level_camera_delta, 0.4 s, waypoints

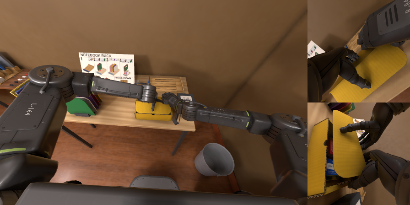R 86 482 406, 4 83 56, -73 -36 59, 64, tips 13 0 104, 18 78 105, 4 77 105, -10 77 102, -23 78 90. L 1 472 389, 0 100 1, -16 1 -99, 76, tips 13 5 104, 18 -84 105, 4 -83 105, -10 -84 102, -22 -81 89. Base. Head 3 50. Camera 610, 0 76 64, 100 0 0

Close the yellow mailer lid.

R527461485491500501499t500501500i500500500m500500500r500501500l500501500 L500507501512500498477t500490501i500508501m500506501r500508500l499503502 B500500500
